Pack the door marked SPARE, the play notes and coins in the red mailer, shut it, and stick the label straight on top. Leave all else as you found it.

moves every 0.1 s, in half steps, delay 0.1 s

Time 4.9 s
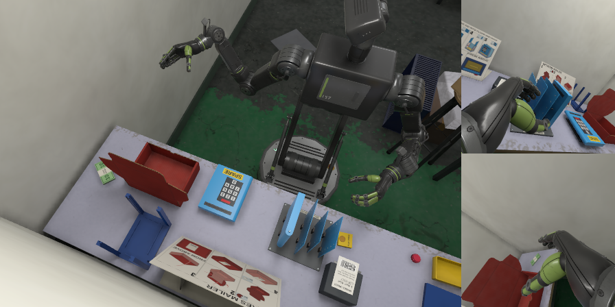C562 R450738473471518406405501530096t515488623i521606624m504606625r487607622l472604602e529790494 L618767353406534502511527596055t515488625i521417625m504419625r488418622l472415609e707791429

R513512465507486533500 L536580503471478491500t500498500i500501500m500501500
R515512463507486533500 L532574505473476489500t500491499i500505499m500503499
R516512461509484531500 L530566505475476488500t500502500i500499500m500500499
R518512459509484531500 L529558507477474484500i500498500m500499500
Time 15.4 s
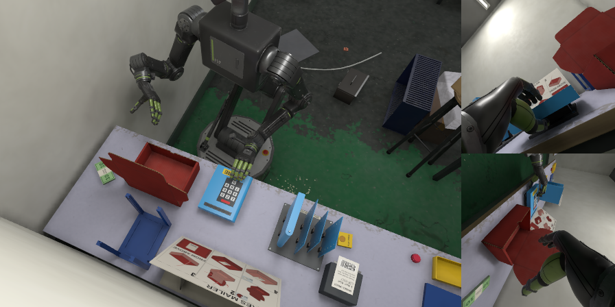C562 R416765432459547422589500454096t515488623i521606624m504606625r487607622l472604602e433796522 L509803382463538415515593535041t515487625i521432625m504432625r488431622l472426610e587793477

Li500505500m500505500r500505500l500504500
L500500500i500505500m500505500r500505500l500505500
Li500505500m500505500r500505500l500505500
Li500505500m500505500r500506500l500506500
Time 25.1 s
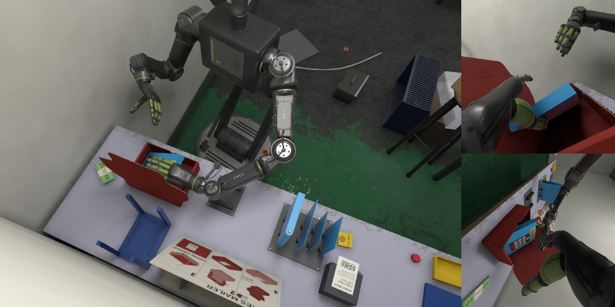C562 R416765432459547422589500454096t515488623i521606624m504606625r487607622l472604602e433796522 L442788381437572529566569470096t514481624i521369609m501352606r480358601l458390598e553751385

L496502504487500469500i501492492m500498498
L498506504487500469500i501496494l498496496
L500508504485500468500i500497496
L502514502485500468500l499496496
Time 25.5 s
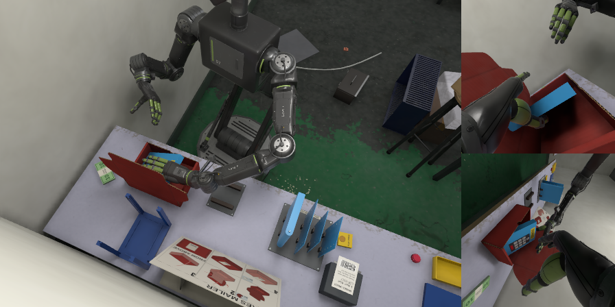C562 R416765432459547422589500454096t515488623i521606624m504606625r487607622l472604602e433796522 L442790381455587520580549465096t515480624i522358599m500347602r480357600l457388596e550738381

L502516500487500469500i500499499l499496496
L504524500487500469500
L506530499487500469500l498496496
L508534497486500473500l498496496
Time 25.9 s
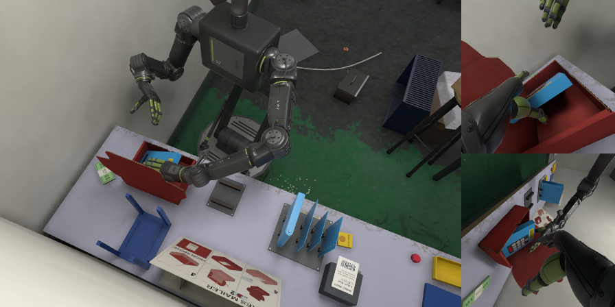C562 R416765432459547422589500454096t515488623i521606624m504606625r487607622l472604602e433796522 L444795380478597510589525461096t515480624i522357596m500347602r480357600l456385594e542726381

L508534499490500477500l498496496
L506532499492500481500l498496495
L506528501492500483500
L506522503492500483500l499498497
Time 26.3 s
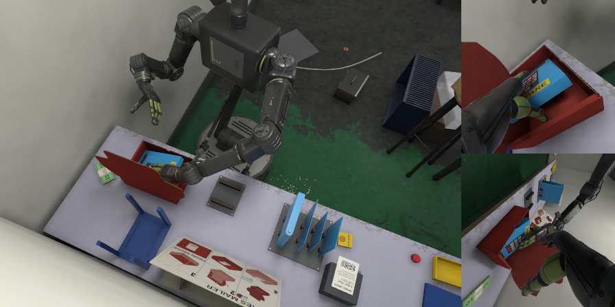C562 R416765432459547422589500454096t515488623i521606624m504606625r487607622l472604602e433796522 L446803379496600502591505460096t515480624i523357596m500347602r480357600l454381589e534722382

L506516501492500481500i502500500m501500500r501499499l502497497
L504508500495500487500m502500500l503496496
L504502500496500496500
Ll501499498
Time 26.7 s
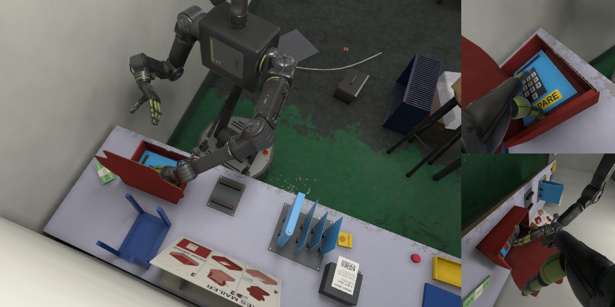C562 R416765432459547422589500454096t515488623i521606624m504606625r487607622l472604602e433796522 L447807379508600497591492460096t515478624i524357597m501347602r481356599l456378587e528719384

L504498500500500500500
L502498500
Ll499498497
L500494502l499497496
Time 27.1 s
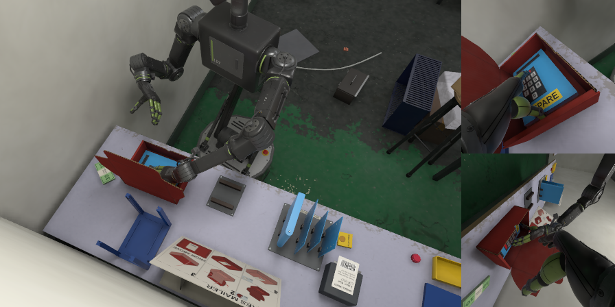C562 R416765432459547422589500454096t515488623i521606624m504606625r487607622l472604602e433796522 L447807378508600497591491460096t515477624i524357597m502347602r481356599l458379588e528719384

L495478506
L487464513498500498500
L469470529497498492500i501500500m501500500l501498497
L456484544495498487500r501499499l502497497
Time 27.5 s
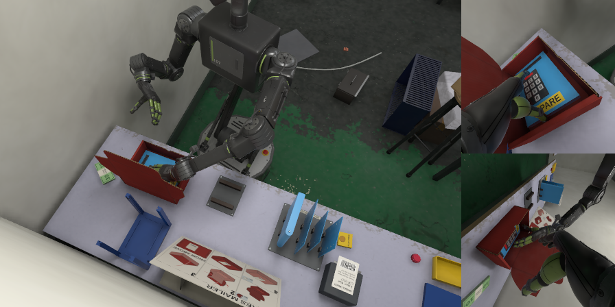C562 R416765432459547422589500454096t515488623i521606624m504606625r487607622l472604602e433796522 L446803379509600496591490460096t515479624i524357597m502347602r481356599l457378586e527716385

L462500541495498487500i502500500m501500500l502497496e445496525
L477514526497498492500e469518513
L491526511498498496500m501500500l501498498e488536503
L500528502l500498497e500536498
